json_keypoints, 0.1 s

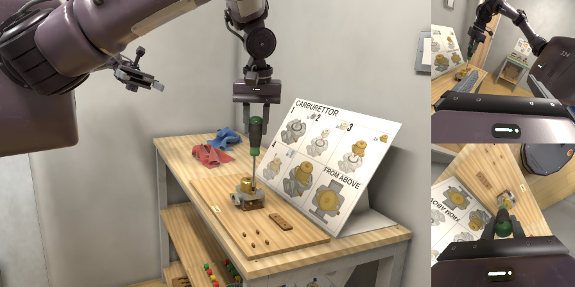R 529 -178 234, 9 9 -99, -70 72 0, 32. L 391 178 327, -14 -99 -7, -94 11 33, 110. Base. Camera -20 -769 427, 56 78 -28, 81 -58 1
{"right": {"points": [518.2, -188.9, 352.8, 547.3, -196.6, 233.7, 511.0, -159.1, 233.9]}, "left": {"points": [408.2, 296.3, 335.0, 329.9, 185.2, 348.0, 451.8, 170.4, 305.3]}, "base": [0.0, 0.0, 0.000]}

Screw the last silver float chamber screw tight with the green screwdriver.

{"right": {"points": [513.5, -180.8, 351.4, 530.3, -186.3, 232.3, 524.5, -167.1, 232.3]}, "left": {"points": [408.2, 296.2, 335.0, 330.0, 185.1, 348.0, 451.8, 170.3, 305.2]}, "base": [-0.1, 0.0, 0.000]}
